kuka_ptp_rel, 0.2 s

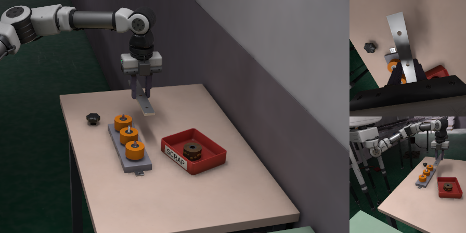R joints -53 108 84 86 72 97 -122, 785 75 118, 1 0 -100, 100 -5 1, 30. Torso joints 540. Camera 330 -1386 882, 32 82 -48, 94 -33 5

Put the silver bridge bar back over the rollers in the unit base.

PTP_REL {A1 0.26, A2 1.06, A3 -1.09, A4 6.57, A5 -1.76, A6 -1.16, A7 -6.98}
GRIP(0.0)
